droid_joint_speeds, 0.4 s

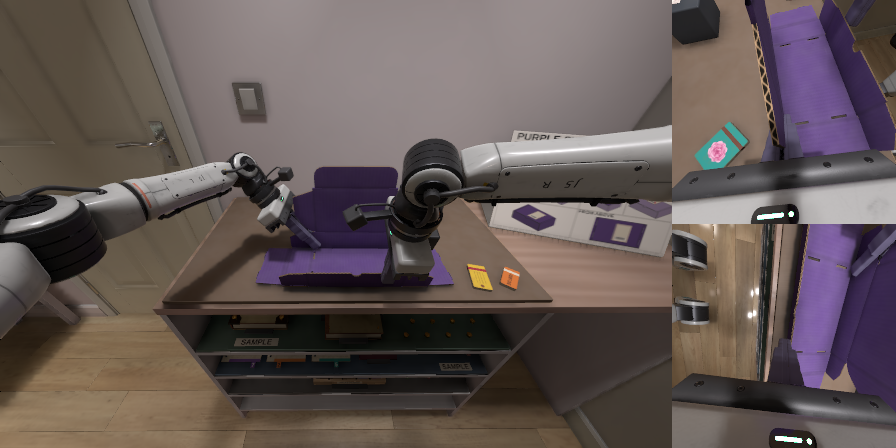R joints 113 30 -106 110 -87 76 -12, 466 -94 81, 25 2 -97, 97 0 25, 0. L joints 90 22 -99 49 -49 70 -73, 621 73 34, 0 -60 -80, -100 0 0, 3. Torso joints 250. Base. Camera 157 3 435, 81 2 -59, 3 -100 0

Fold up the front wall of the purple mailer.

[-0.05, 0.73, 0.13, 0.26, 0.00, -0.31, -0.50, 0.69, 0.00, 0.00, 0.00, 0.00, 0.00, 0.00, 0.00, 1.00, 0.000, 0.000, 0.000, 0.000]
